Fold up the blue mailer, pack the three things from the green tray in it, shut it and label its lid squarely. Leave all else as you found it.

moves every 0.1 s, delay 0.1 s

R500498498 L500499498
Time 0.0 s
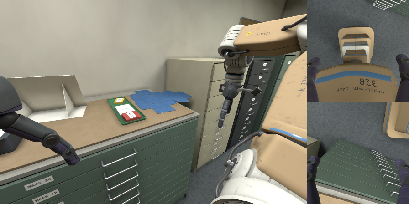C522 R575560363500600500435500424126t500426646i500574647e579490307 L454537275500600500565500576126t500575646i500426647e454483208 E449521

Lt500502499i500498499
Lt500510494i500490495
Lt500519488i500480489
Lt500523483i500476484
Lt500519485i500480486
Lt500510491
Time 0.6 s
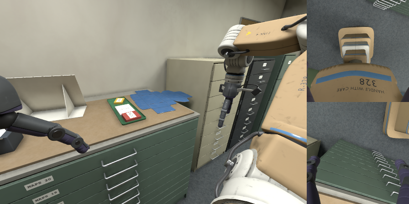C522 R575560363500600500435500424126t500426646i500574647e579490307 L454537275500600500565500576126t500599630i500403633e454483209 E449521

Lt500503497
hold
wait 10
R500497499 L500497498
R500493499e501495502 L501493498e500494500
R500487498e502489502 L501487498e500487499
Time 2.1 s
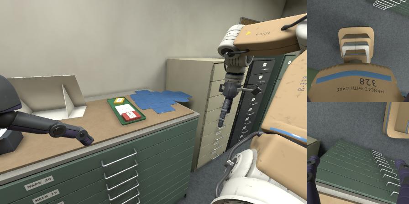C522 R575560363500600500435500424126t500426646i500574647e578490307 L454537275500600500565500576126t500602626i500398629e454483208 E449521

R501481498e502484501 L500482498e500482500
R501476498e500480502 L500477498e501480500
R500472498e497477502 L500472498e501479501
R500472498e497476501 L500471498e502479501
R500474498e499477501 L500474498e501479501
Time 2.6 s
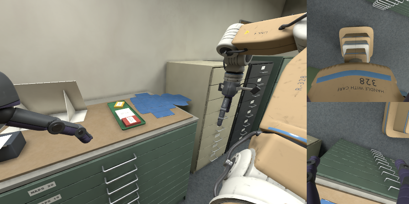C522 R574559364500600500435500424126t500426646i500574647e577490308 L453535275500600500565500576126t500602626i500398629e454483208 E449521

R500476499e500479502 L500478498e501479501
R500477499e500479502 L500478498e501479501
R500477498e501479502 L500478499e501479501
R500477498e501479502 L500477498e500479501
R500477498e500480502 L500477498e500480501
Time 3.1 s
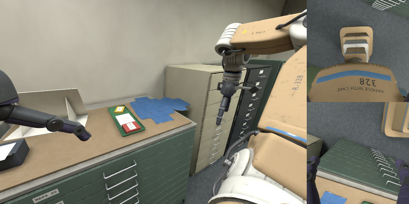C522 R574559365500600500435500424126t500426646i500574647e577491309 L452536276500600500565500576126t500602626i500398629e453484209 E449521

R500476498e499479502 L500477498e501480502
R500477498e500479502 L500478498e501480502
R500478499e501480502 L500478498e501480502
R500478499e500480502 L500478498e500480501
R500477498e500480502 L500478498e500480501
